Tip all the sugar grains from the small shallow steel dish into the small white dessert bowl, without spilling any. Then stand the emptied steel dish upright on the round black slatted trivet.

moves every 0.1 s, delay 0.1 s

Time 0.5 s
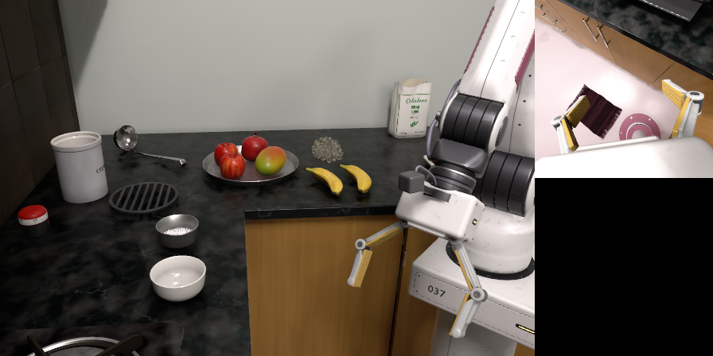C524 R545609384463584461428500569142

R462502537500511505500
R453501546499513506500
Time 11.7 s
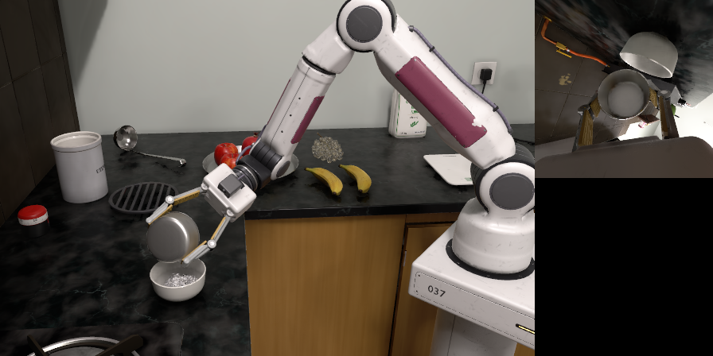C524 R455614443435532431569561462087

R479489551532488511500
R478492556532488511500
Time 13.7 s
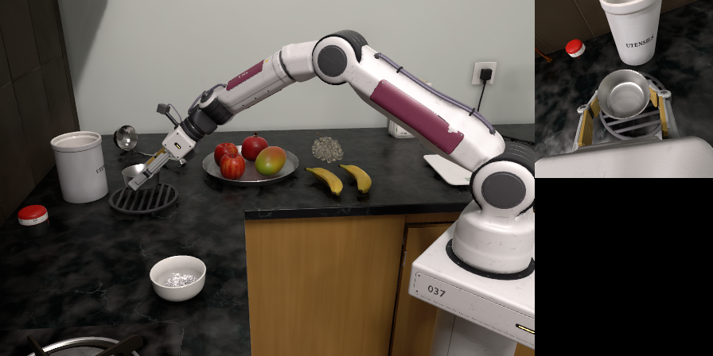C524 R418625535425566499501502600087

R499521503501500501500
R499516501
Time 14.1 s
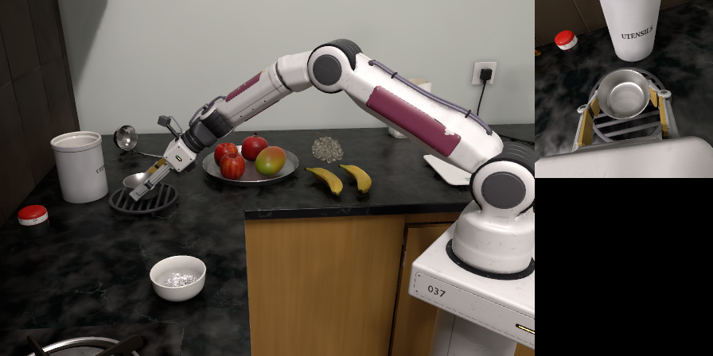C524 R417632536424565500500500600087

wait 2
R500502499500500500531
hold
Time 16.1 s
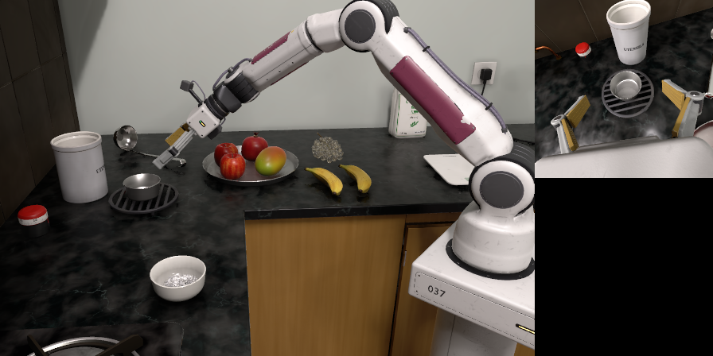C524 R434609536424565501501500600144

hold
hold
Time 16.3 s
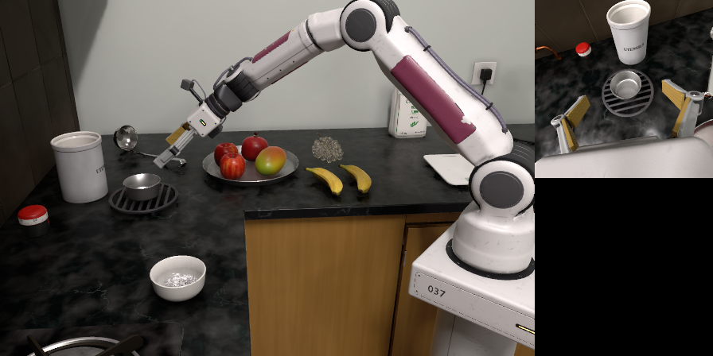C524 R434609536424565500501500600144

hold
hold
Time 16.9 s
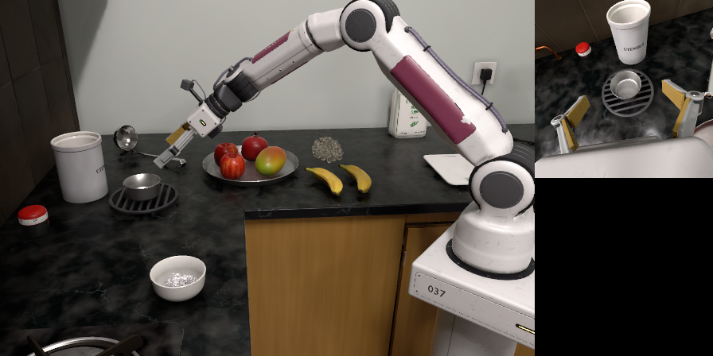C524 R434609536424565500500500600144

done
